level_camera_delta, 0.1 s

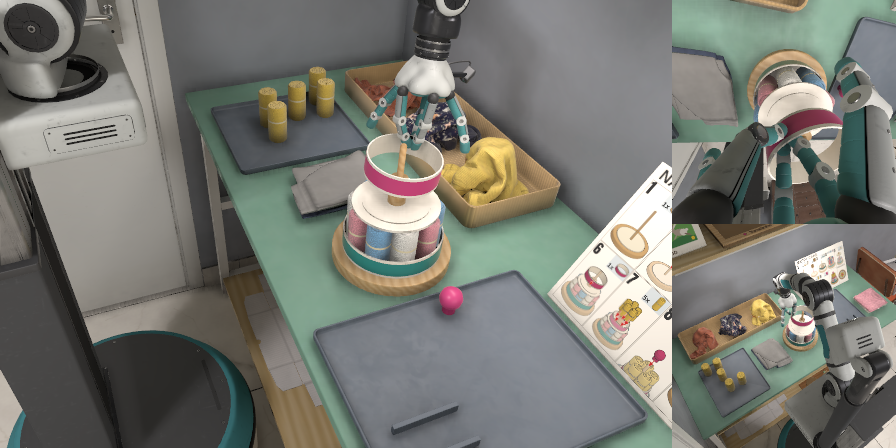R 159 567 914, -10 97 -22, -39 -24 -89, 1, tips 0 -7 147, 89 -29 145, 5 6 150, -6 8 148, -92 -30 144. Base. Camera 1574, 2 65 76, 100 -3 0

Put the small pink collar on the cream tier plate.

R500532499500500499499t500508495i500500500m491489492r507493494l500500500 B500500500
